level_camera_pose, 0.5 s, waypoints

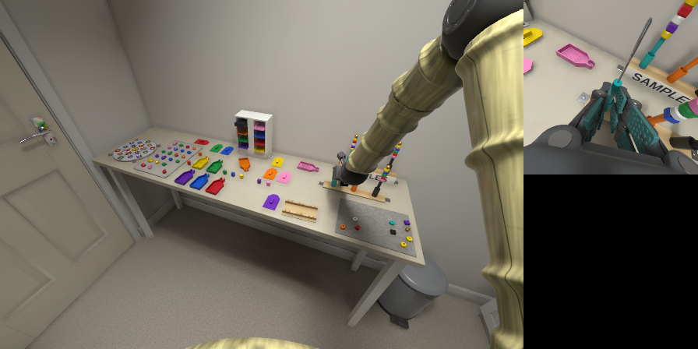R 338 565 720, 13 63 76, 99 0 -17, 11. Camera 1456, 0 62 79, 100 0 0
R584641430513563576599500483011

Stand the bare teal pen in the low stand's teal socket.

R584646430513564576599500483030
